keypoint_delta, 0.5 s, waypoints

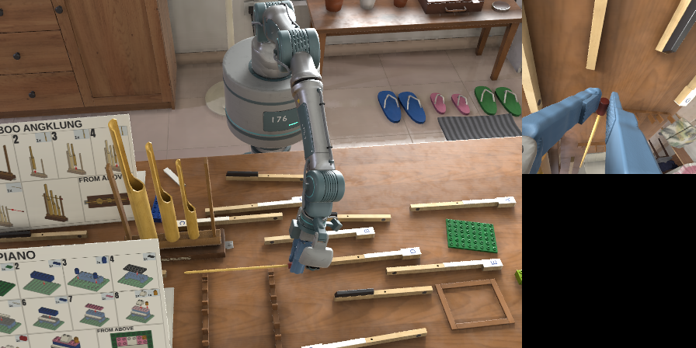R 77 1170 782, -22 94 -25, 8 -24 -97, 14. Base. Camera 1959, -1 73 69, 100 1 0

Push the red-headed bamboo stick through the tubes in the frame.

R560344581516495462515497491 B500500500
